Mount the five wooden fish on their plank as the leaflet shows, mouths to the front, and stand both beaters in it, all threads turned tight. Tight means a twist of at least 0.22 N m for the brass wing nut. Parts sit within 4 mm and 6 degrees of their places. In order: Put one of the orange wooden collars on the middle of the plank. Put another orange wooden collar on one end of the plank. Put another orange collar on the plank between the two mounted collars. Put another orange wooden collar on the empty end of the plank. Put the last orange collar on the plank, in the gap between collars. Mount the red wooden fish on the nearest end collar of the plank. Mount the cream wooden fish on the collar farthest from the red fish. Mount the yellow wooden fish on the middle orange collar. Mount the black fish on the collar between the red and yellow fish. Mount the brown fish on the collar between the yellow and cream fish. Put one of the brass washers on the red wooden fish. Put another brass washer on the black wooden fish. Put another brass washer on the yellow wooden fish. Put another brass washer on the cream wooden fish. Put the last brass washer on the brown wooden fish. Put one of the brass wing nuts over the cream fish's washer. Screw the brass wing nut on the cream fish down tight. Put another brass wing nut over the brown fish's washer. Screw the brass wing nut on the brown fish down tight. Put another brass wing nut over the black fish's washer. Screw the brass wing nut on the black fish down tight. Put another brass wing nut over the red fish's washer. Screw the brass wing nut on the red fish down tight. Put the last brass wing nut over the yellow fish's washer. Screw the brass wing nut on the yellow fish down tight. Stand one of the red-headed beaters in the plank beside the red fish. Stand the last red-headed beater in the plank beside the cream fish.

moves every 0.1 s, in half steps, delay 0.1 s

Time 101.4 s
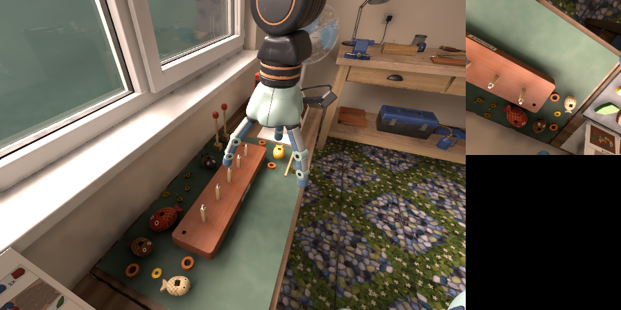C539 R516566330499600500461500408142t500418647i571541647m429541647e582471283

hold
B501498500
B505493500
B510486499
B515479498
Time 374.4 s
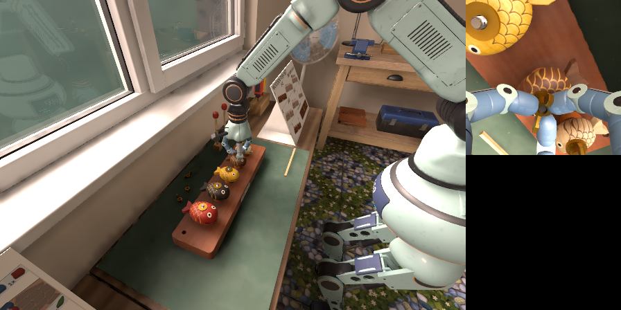C539 R503622400500600500507500600010t500486632i511506634m490509631e562500381

R494500506502566501500
R494498506502550501500
R496498507502544501500
R496500507502540501500
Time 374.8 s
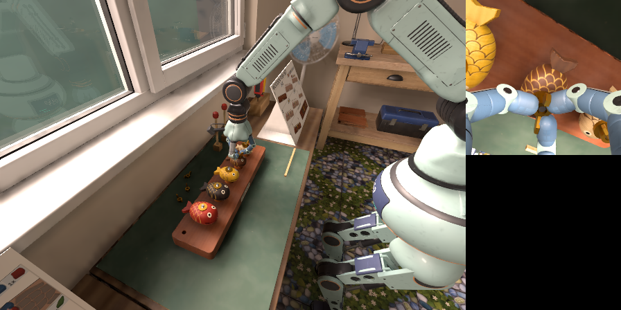C539 R503622401501600500548500588010t500486632i511505634m490510631e562500381

R496500507502530501500i473488471m518482481
R494500506502520501500
R494500506502516501500i473490472
R495500504502514501500
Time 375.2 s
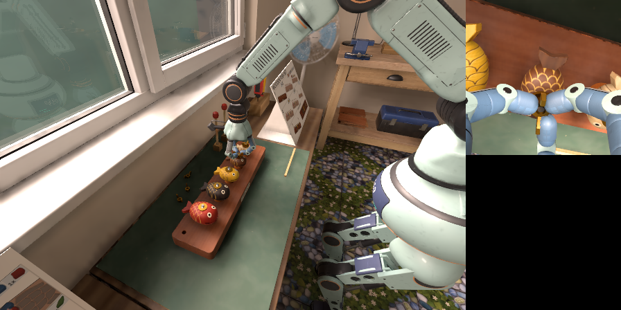C539 R503622401500600500563500578010t500486632i510504633m489510632e562500381

R495500504502514501500
R497500505502514501500
R497500505502514501500t501519485m518481480
R497500505500514500500
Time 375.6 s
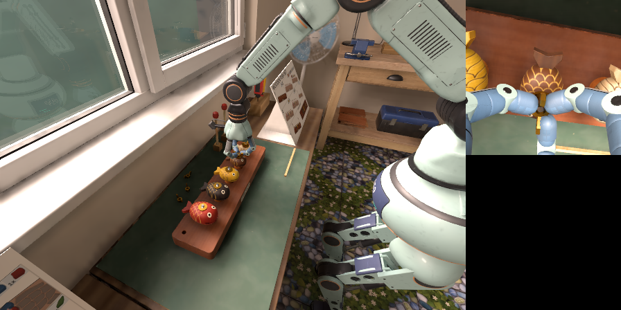C539 R503622401500600500570500571010t500486633i510504633m489510632e562499381

R496500507500514500500
R499500502500494500500
Rt501519485i473491473m517480480
hold
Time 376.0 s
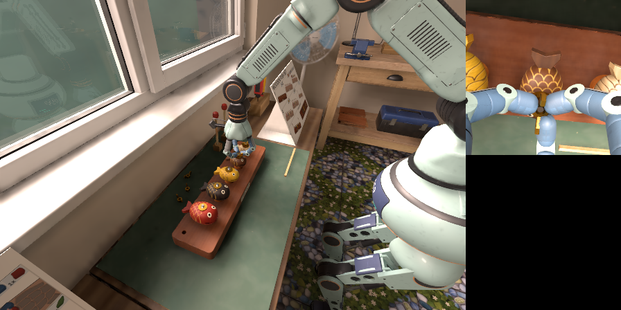C539 R503622401500600500570500571010t500486633i509504633m489509632e562499381

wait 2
Rt500510493i485494488m511490491
Rt500500501i499500500m501500500
Rt500498500i502501500m498501500
Rt500496500i504502500m496502500
Rt500493499i509506499m493502500
Rt500493499m492501500
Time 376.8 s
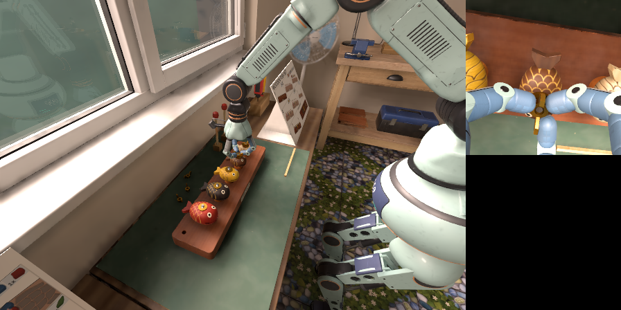C539 R502622401500600500570500571018t500482633i513506633m486511632e562499381

Rt500497500i505504500m492501501
Rt500501500m494500500
Rm495499501
hold
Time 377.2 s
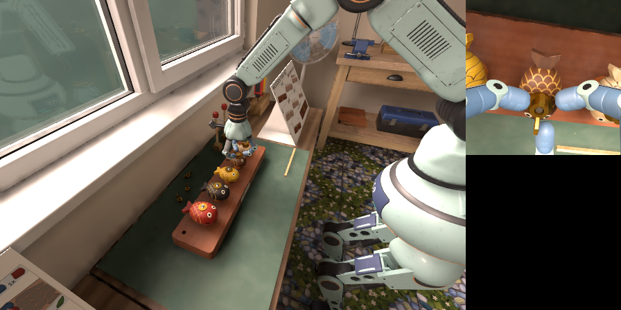C539 R502622401500600500570500571028t500479632i518510633m479513632e562499381

Ri500500499m498498500
Rm499497500
Rm500497500
Rm501497500
Rm502497499
R498488499502494501500t500498500i501501500m500497499
R495468497502480501500m500498499
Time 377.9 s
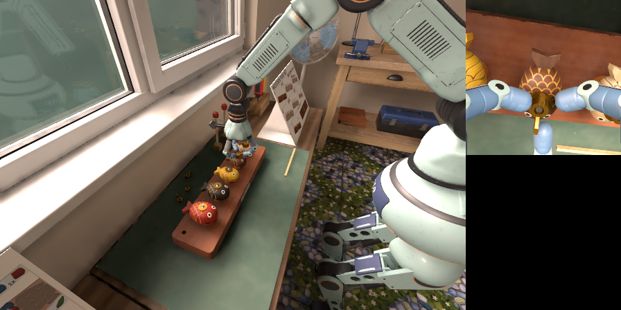C539 R502621401500600500569500572028t500480632i518510632m478512633e562499381

R484458492500466500500
R466462482501456498500m501498499
R441480473503446499500t500498500i502501500m501500499
R421502464503438499500m501501500
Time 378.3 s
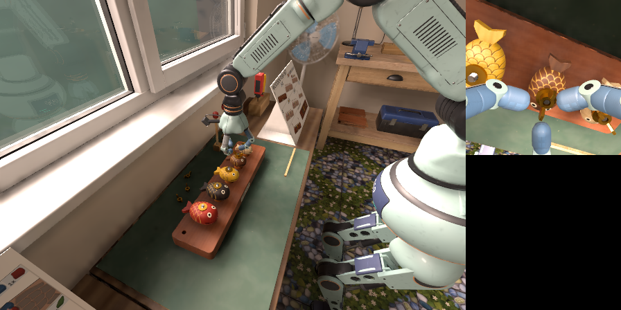C539 R495614398500600502542499591029t500478632i519511632m479510632e561498378

R421512464503438499500
R438512471502452501500
R463508480502470501500
R484504492500486500500
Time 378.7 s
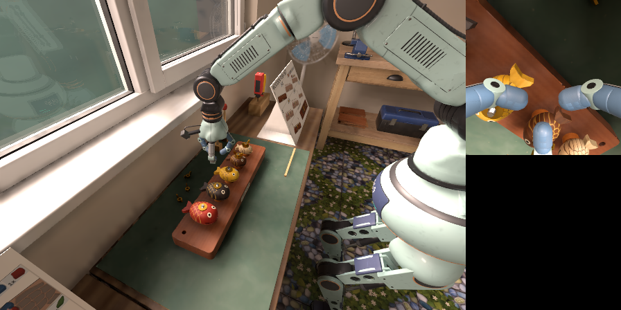C539 R482616391500600503507497600031t500476632i520512632m479511632e554508374

hold
hold
hold
B500505500
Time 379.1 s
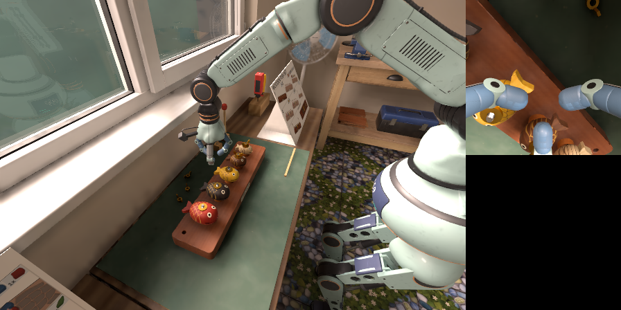C539 R481616391500600503505497600031t500476632i520512632m479511632e554508374

B500512500
B500520500
B500526500
B500529500
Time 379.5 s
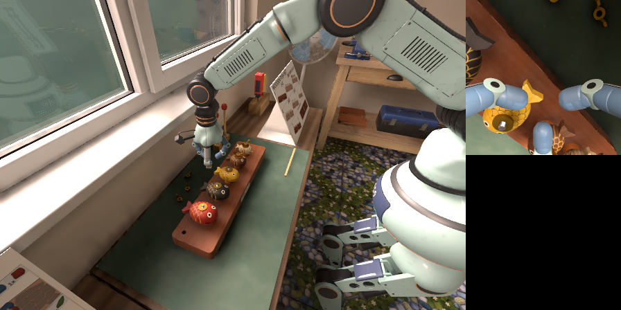C539 R478616384499600503505497600031t500476632i520512632m479511632e551508367

B500529501
B500526501
B500521500
B500514500
